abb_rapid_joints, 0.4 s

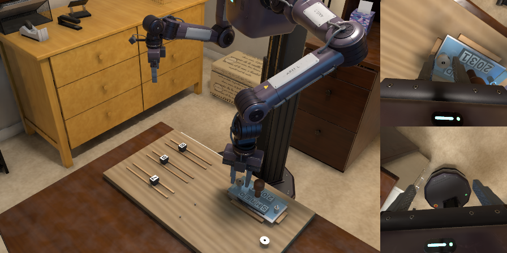R joints -2 0 -12 114 -2 -112 33, 417 -146 892, 0 0 -100, -34 -94 0, 110. L joints 10 87 -40 96 -60 -6 146, 338 501 832, 0 0 -100, -77 64 0, 33. Torso joints 782. Base. Camera 778 1218 1656, -28 -75 -60, -94 35 1
T_ROB_R: MoveAbsJ [-1.5,-0.3,-11.9,113.9,-1.5,-112.2,33.3], vmax, fine, tool0;
T_ROB_R: g_MoveTo 110.0;
T_ROB_L: MoveAbsJ [9.8,87.5,-39.8,96.0,-60.2,-5.7,145.7], vmax, fine, tool0;
T_ROB_L: g_MoveTo 33.2;
Set_torso [782.4];
Set_base [0.0,0.0,0.0];

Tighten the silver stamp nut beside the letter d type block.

T_ROB_R: MoveAbsJ [-1.6,-0.3,-12.0,113.9,-1.5,-112.2,33.3], vmax, fine, tool0;
T_ROB_L: MoveAbsJ [9.4,87.5,-39.5,96.0,-60.3,-5.5,156.9], vmax, fine, tool0;
T_ROB_L: g_MoveTo 15.3;
